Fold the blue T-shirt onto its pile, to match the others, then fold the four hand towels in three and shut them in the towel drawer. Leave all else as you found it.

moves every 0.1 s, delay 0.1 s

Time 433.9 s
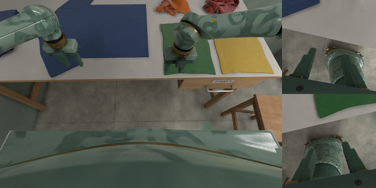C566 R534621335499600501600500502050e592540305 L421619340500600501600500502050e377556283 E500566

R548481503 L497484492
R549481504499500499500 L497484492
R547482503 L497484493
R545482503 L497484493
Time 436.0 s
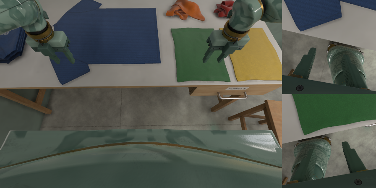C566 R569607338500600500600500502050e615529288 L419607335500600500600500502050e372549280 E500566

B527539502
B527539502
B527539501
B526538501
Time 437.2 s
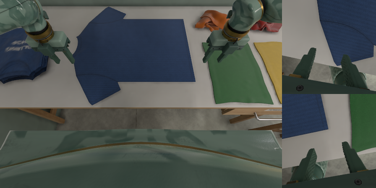C566 R569607337500600500600500502050e616529287 L419607335500600500600500502050e372549279 E500566

hold
hold
hold
hold
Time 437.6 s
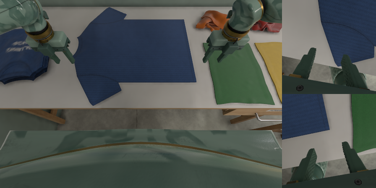C566 R569607338500600500600500502050e615529287 L419607335500600500600500502050e372549279 E500566

hold
hold
Re501502500 Le499502500
R500499500e502503499 L500499500e499503501
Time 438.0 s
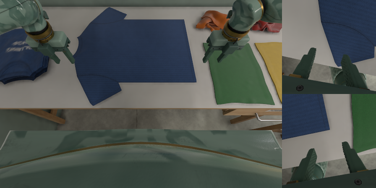C566 R569607338500600500600500502050e615529287 L419607335500600500600500502050e372549279 E500566

Re502504499 Le498504501
Re502505499 Le498505501
R500499499e503507499 L500499499e498506501
Re503507499 Le498507502
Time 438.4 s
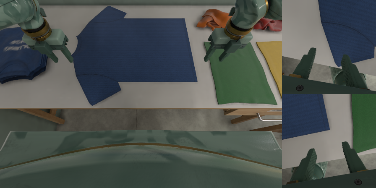C566 R569604337500600500600500502050e616528286 L419604334500600500600500502050e371548279 E500566

R500499499e503508500 Le497508503
Re503509500 Le497508503
Re503510499 Le497509503
R500498500e503511500 L501498499e498510503
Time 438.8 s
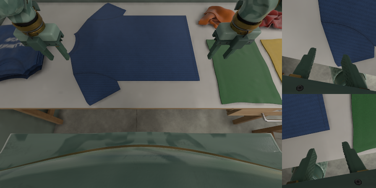C566 R569597334500600500600500502050e617525284 L419597332500600500600500502050e370544277 E500566

Re503512500 Le498511504
R500499500e503512500 Le497510504
Re503514500 Le497512504
Re503513500 Le498511504
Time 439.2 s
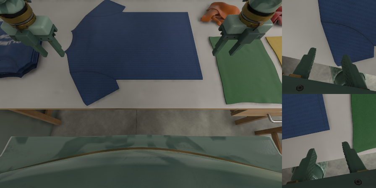C566 R569588331500600500600500502050e619522280 L419588328500600500600500502050e369541276 E500566

Re502511501 Le498509504
Re502512501 Le498509504
Re502512501 Le498510504
Re502512501 Le498510504
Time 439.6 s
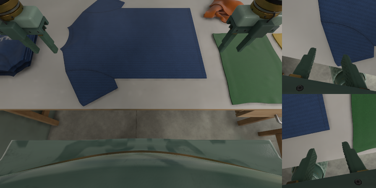C566 R569581328500600500600500502050e620519277 L419581325500600500600500502050e368537274 E500566

Re502512502 Le498510505
Re502514502 Le498511505
Re502514502 Le498511505
Re501514503 Le498511505
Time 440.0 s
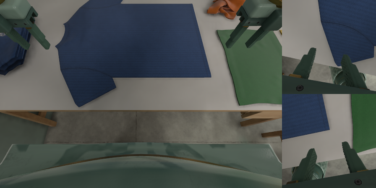C566 R569572324500600500600500502050e621516274 L419572321500600500600500502050e367533272 E500566

Re501514503 Le499510506
R501500500e501514503 Le499510506
Re501514503 L500500500500500500500e499510506
Re501515504 Le499511506
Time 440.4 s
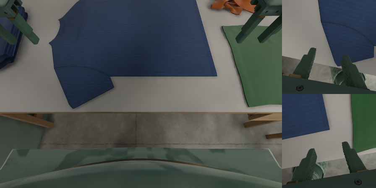C566 R569563319500600500600500502050e622513270 L419563317500600500600500502050e367528270 E500566

Re500514504 L500500499e499510506
Re500514505 Le499510506
Re500513505 Le500509506
R500500500e500510504 L501500500e500505504
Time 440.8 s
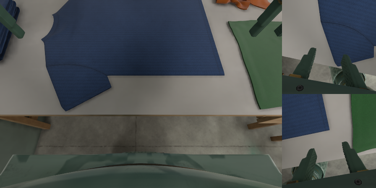C566 R569552314500600500600500502050e622510266 L419552311500600501600500502050e367523268 E500566

Re499508503 Le500499501
R500501499 L500501499
Re499506503 Le499495497
hold
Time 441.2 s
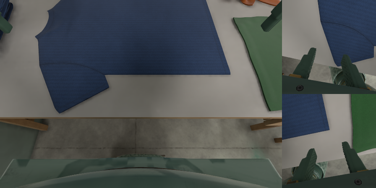C566 R569547311500600500600500502050e622507264 L419547308499600500600501502050e367518265 E500566

R500501499e499504503 Le500496497
Re499503502 L500501500
hold
hold
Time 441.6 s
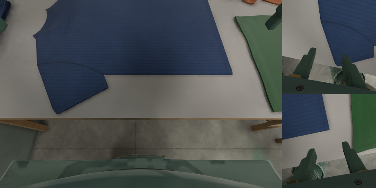C566 R569545310500600500600500502050e622507264 L419545307499600500600501502050e366514263 E500566

hold
hold
hold
B498500500
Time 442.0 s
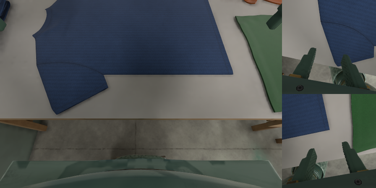C566 R569545310500600500600500502050e622507264 L419545307499600500600501502050e367514263 E500566

B490500500
B476500499
B462500499
B451500499
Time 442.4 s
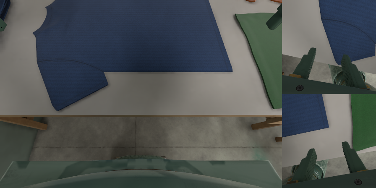C566 R569545310500600499600500502050e622507263 L419545307499600500600501502050e367514262 E500566

B444500498
B442501498
B444501498
B452500499
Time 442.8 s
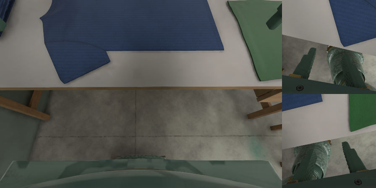C566 R569545310500600500600500502050e622507264 L419545307499600500600501502050e366514263 E500566

B463500499
B477500499
hold
hold
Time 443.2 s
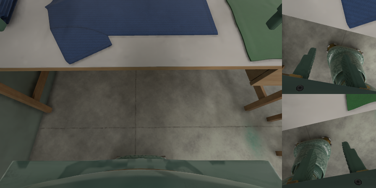C566 R569545310500600500600500502050e622507264 L419545307499600501600501502050e366514263 E500566

hold
hold
hold
hold
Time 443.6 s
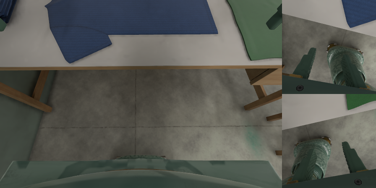C566 R569545310500600500600500502050e622507264 L419545307499600500600501502050e367514263 E500566

hold
E500488
R500499499 L500499499 E500469
E500453
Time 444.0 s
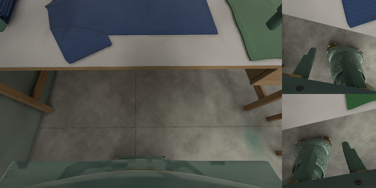C566 R569545310500600500600500502050e622507264 L419545307499600500600501502050e367514263 E500565

E500455
hold
hold
hold
